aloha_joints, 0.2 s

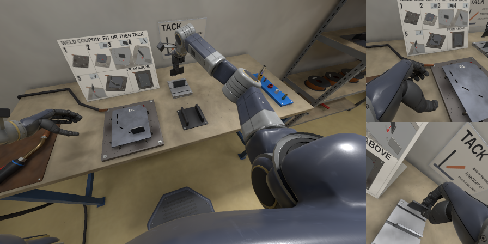R joints 15 85 -64 36 53 -66 20, 754 -182 101, 0 0 -100, 100 -1 0, 0, tips 15 39 124, 24 52 126, 6 54 125, -10 42 56, -22 42 51. L joints 84 68 -74 98 94 -64 20, 490 302 104, 2 -60 -80, -100 -4 0, 64, tips 15 -7 124, 21 -86 126, 4 -86 125, -12 -87 122, -27 -89 109. Torso joints 523. Base. Camera 104 -20 510, 55 -17 -81, -29 -96 0
[1.471, 1.193, -1.287, 1.708, 1.647, -1.109, 0.355, 0.67, 0.015, -0.007, 0.124, 0.021, -0.086, 0.126, 0.004, -0.086, 0.125, -0.012, -0.087, 0.122, -0.027, -0.089, 0.109, 0.257, 1.484, -1.109, 0.629, 0.933, -1.149, 0.341, 0.00, 0.015, 0.039, 0.124, 0.024, 0.052, 0.126, 0.006, 0.054, 0.125, -0.010, 0.042, 0.056, -0.022, 0.042, 0.051, 0.523, 0.000, 0.000, 0.000]

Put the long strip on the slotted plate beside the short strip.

[1.472, 1.192, -1.287, 1.708, 1.648, -1.109, 0.354, 0.67, 0.016, -0.007, 0.124, 0.021, -0.086, 0.126, 0.004, -0.086, 0.125, -0.013, -0.087, 0.121, -0.028, -0.088, 0.109, 0.264, 1.477, -1.120, 0.679, 0.911, -1.172, 0.400, 0.00, 0.016, 0.055, 0.119, 0.022, 0.043, 0.122, 0.005, 0.048, 0.122, -0.011, 0.042, 0.057, -0.021, 0.041, 0.052, 0.523, 0.000, 0.000, 0.000]
